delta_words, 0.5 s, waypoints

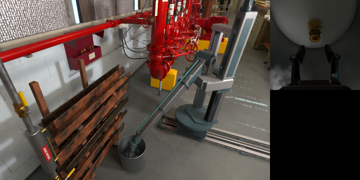R -77 1411 906, -21 97 -14, 53 0 -85, 56. Base. Camera 1464, 0 54 84, 100 0 0

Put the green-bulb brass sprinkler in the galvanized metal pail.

R up 188 B500500500
